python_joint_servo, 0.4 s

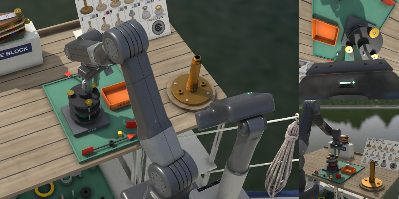R joints -12 43 81 0 55 167, 594 42 163, 1 0 -100, -41 91 0, 24. Torso joints 522. Base. Camera -602 515 1580, 56 -34 -76, -46 -89 6
arm.servo_j([-0.201, 0.754, 1.411, -0.001, 0.968, 2.922])
arm.gripper.move(0.024)
torso.move(0.522)
base.move(0.000, 0.000, 0.000)

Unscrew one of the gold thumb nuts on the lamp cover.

arm.servo_j([-0.201, 0.755, 1.408, 0.000, 0.974, 2.701])
arm.gripper.move(0.000)
